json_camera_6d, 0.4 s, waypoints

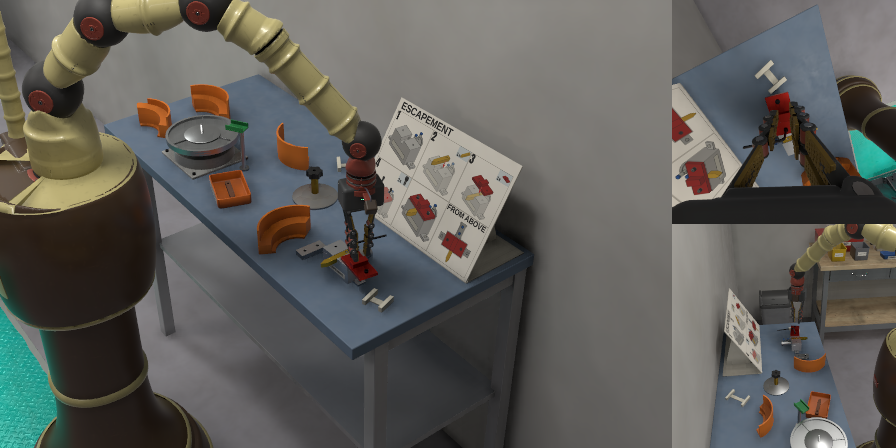R 54 54 2097, 0 81 59, -96 17 -22, 18. Base. Camera 1380, -1 -82 -58
{"arm": {"position": [0.054, 0.054, 2.097], "rotation": [0.277, 0.562, -0.779, -0.961, 0.165, -0.223], "gripper": 0.018}, "base": [0.000, 0.000, 0.000]}

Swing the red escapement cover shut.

{"arm": {"position": [0.071, 0.081, 2.104], "rotation": [0.527, 0.497, -0.690, -0.850, 0.313, -0.423], "gripper": 0.019}, "base": [0.000, 0.001, 0.000]}
